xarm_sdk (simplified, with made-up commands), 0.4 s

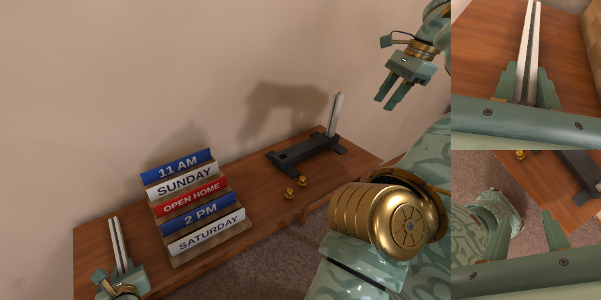R 371 -95 315, 13 29 -95, 90 -43 -1, 43. L 417 688 18, 90 9 -43, 10 -99 1, 26. Base. Camera 1 511 638, 74 -27 -61, -40 -91 -8
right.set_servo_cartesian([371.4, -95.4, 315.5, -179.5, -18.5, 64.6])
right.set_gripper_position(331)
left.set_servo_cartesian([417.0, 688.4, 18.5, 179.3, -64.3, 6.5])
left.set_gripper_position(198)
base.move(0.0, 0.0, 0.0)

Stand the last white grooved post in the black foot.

right.set_servo_cartesian([371.5, -95.5, 315.4, -179.5, -18.5, 64.6])
left.set_servo_cartesian([417.6, 688.1, 56.9, 180.1, -63.9, 5.3])
left.set_gripper_position(8)
base.move(-0.1, 0.2, 0.0)
